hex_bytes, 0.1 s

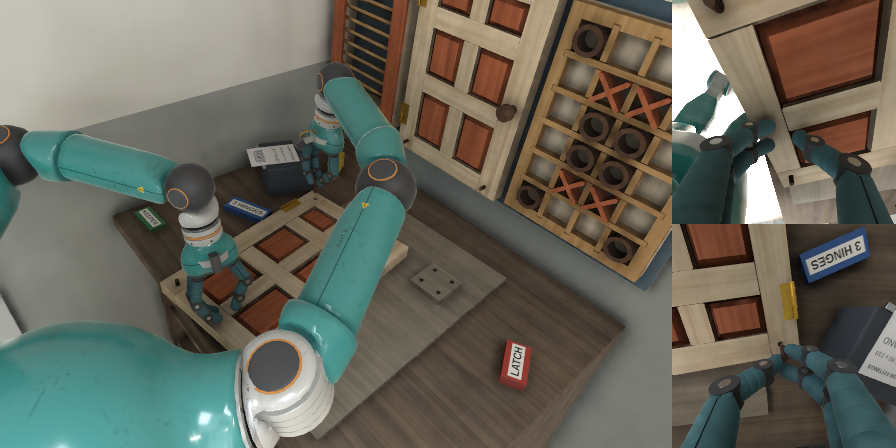R -1 652 919, -11 99 3, -68 -10 73, 0, tips 0 -7 145, 12 9 147, -12 3 144. L -151 684 572, 16 98 -14, 86 -7 50, 18, tips 0 18 146, 12 -17 147, -12 -17 147. Base. Camera 742, 4 65 76, 100 -6 0

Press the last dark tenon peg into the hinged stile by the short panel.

800800800800800800FFF8008008008008008008008008007FB7FE80D800800800DB4800800800800800800800800800800800800
